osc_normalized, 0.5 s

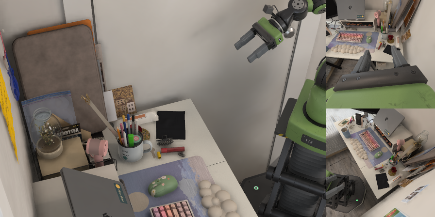R 36 -298 327, 72 -52 -46, -54 -84 9, 59. Camera 1409 45 1467, -64 -30 -71, -42 91 0

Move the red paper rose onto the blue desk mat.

[0.092, -0.145, -0.077, 0.086, 0.515, -0.159, -0.26]
